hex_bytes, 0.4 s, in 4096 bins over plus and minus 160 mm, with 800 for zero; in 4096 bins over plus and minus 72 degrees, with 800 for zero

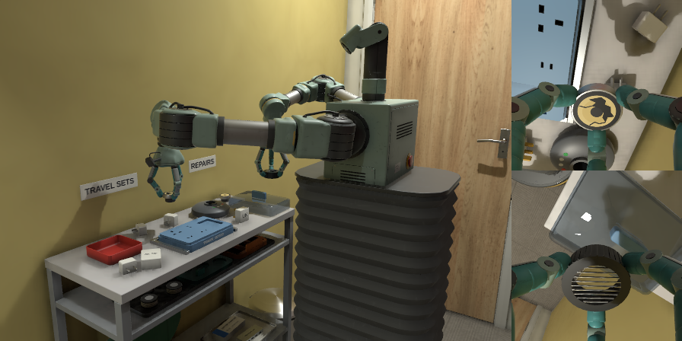R 58 337 1484, 0 100 0, -86 0 51, 51, tips 0 -34 146, 28 16 146, -30 17 146. L -264 347 1237, 0 100 0, -99 0 -11, 38, tips 0 27 146, 23 -14 146, -24 -14 146. Base. Camera 472, 0 22 98, 100 0 0

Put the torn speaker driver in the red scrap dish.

8047FF7FF800800800BF1800800800800800800800800800B7BAD68077FF7FA7ECD69800800800800800800800800800800800800
